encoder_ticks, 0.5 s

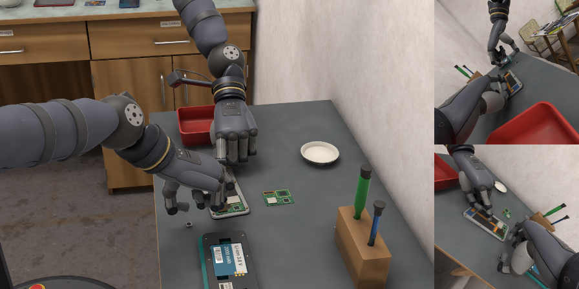R joints 23 50 -69 106 6 -43 58, 431 -184 905, 4 2 -100, 95 32 4, 17, tips 17 24 107, 17 70 108, 6 44 74, -10 41 66, -21 39 59. L joints 45 20 -93 62 -35 23 77, 466 -39 868, 6 -35 -93, -14 92 -36, 0, tips 32 -78 95, 29 -110 121, 5 -41 64, -10 -38 59, -22 -37 55. Torso joints 920. Base. Camera 509 -868 1489, -6 83 -56, 100 7 -1
2306,2620,1261,3255,2112,1563,2713,17,17,24,107,17,70,108,6,44,74,-10,41,66,-21,39,59,2562,2276,985,2749,1648,2315,2922,0,32,-78,95,29,-110,121,5,-41,64,-10,-38,59,-22,-37,55,920,0,0,2048

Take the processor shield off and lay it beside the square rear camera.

2385,2506,1241,3154,2165,1533,2670,18,17,24,107,17,70,108,6,44,73,-10,41,66,-21,39,59,2568,2274,972,2749,1643,2306,2932,0,32,-78,94,28,-103,123,5,-41,64,-10,-38,60,-22,-37,55,919,0,0,2048
